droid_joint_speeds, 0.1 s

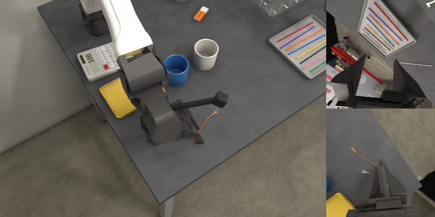R joints 4 29 92 43 71 109, 515 -174 853, 23 35 -91, 96 -24 15, 20. L joints -12 -25 129 44 80 30, 320 303 918, 54 -5 -84, -52 76 -39, 75. Camera 744 -347 1489, -44 17 -88, 36 93 0

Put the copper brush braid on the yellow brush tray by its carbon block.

[0.02, 0.08, 0.00, -0.05, -0.01, 0.03, 0.73, 0.00, 0.00, 0.00, 0.00, 0.00, 0.00, 0.00]
